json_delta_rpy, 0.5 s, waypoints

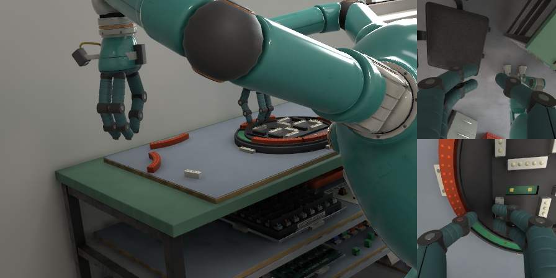R 446 -352 65, 8 -4 -100, -86 50 -9, 20, tips 0 -21 146, 12 16 146, -12 16 146. L 449 345 239, 1 5 -100, 0 -100 -5, 24, tips 0 21 145, 12 -20 146, -12 -20 146. Base. Camera -9 1137 463, 36 -89 -27, -93 -35 -9

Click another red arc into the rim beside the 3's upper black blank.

{"right": {"position": {"x": 64.7, "y": 22.3, "z": 17.9}, "rotation": {"roll": 1.2, "pitch": 1.9, "yaw": -0.5}, "grip": 0.24, "thumb": {"thumb_x": 0.0, "thumb_y": -1.7, "thumb_z": 0.0}, "index": {"index_x": 0.0, "index_y": 7.1, "index_z": 1.5}, "middle": {"middle_x": 0.0, "middle_y": 6.9, "middle_z": 1.8}}, "left": {"position": {"x": 0.9, "y": -0.7, "z": 0.6}, "thumb": {"thumb_x": 0.0, "thumb_y": -0.1, "thumb_z": 0.0}, "index": {"index_x": 0.0, "index_y": -0.2, "index_z": 0.0}, "middle": {"middle_x": 0.0, "middle_y": -0.2, "middle_z": 0.0}}}
